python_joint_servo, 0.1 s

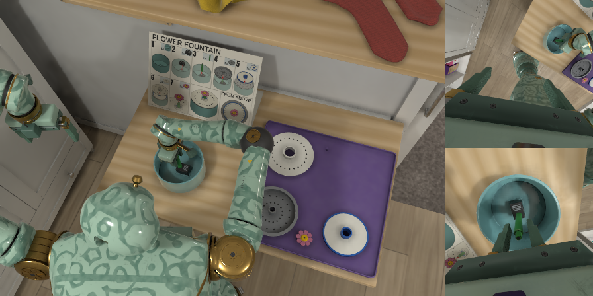R joints 99 16 -104 96 -115 92 -20, 447 -32 985, 0 0 -100, -95 31 0, 34. L joints 168 41 -119 101 -83 131 -174, 326 217 1367, 0 -1 -100, 2 -100 1, 110. Torso joints 365. Base. Camera -164 -280 2279, 45 6 -89, 3 -100 -6
right.servo_j([1.733, 0.282, -1.812, 1.671, -2.010, 1.603, -0.357])
right.gripper.move(0.034)
left.servo_j([2.930, 0.716, -2.081, 1.762, -1.455, 2.281, -3.030])
left.gripper.move(0.110)
torso.move(0.365)
base.move(0.000, 0.000, 0.000)

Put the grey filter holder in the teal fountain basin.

right.servo_j([1.756, 0.285, -1.803, 1.675, -1.995, 1.621, -0.366])
left.servo_j([2.931, 0.716, -2.081, 1.763, -1.455, 2.281, -3.030])
